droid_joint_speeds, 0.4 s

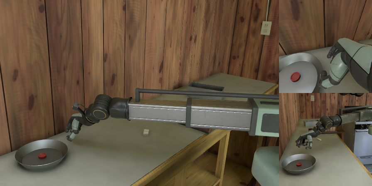R joints -72 87 176 176 -27 -44 83, 360 864 972, -10 54 -83, 98 22 2, 26, tips 16 18 107, 16 76 108, 6 43 74, -10 40 66. Torso joints 659. Camera -621 685 1487, 94 -10 -32, -10 -99 3

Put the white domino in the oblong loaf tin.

[0.40, -0.01, -0.050, -0.050, 1.28, 0.12, -1.74, 0.72, 0.000, 0.000, 0.000, 0.000, 0.000, 0.000, 0.000, 0.000, 0.000, 0.000, 0.000, 0.000, 0.000]
